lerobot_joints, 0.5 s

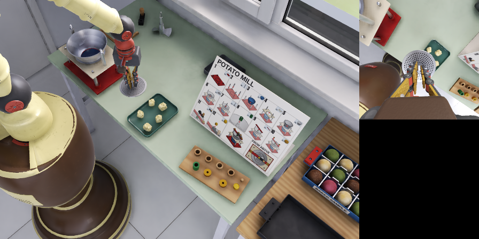R joints 43 -3 29 118 -1 36 -57, 326 -276 202, 0 -1 -100, 25 -97 1, 9. Torso joints 180. Base. Camera -400 -725 1254, 50 17 -85, 33 -94 0
{"j1.pos": 42.8, "j2.pos": -3.2, "j3.pos": 29.0, "j4.pos": 117.7, "j5.pos": -0.8, "j6.pos": 36.3, "j7.pos": -56.8, "grip.pos": 7, "t1.pos": 180.2, "forward.pos": 0.0, "left.pos": 0.0, "turn_left.pos": 0.0}

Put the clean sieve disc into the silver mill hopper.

{"j1.pos": 24.4, "j2.pos": -8.9, "j3.pos": 24.6, "j4.pos": 118.7, "j5.pos": 0.4, "j6.pos": 45.7, "j7.pos": -39.4, "grip.pos": 0, "t1.pos": 180.2, "forward.pos": 0.2, "left.pos": 0.2, "turn_left.pos": 0.0}
